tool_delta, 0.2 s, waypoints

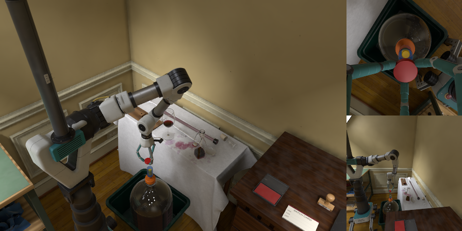R -127 1258 1096, 0 100 0, -54 0 -84, 38, tips 0 -23 199, 23 14 199, -22 14 199. Base. Camera 1992, 1 64 77, 100 -2 0

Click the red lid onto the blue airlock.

R508499547500500499486t500517495i474486490m526487491 B500500500
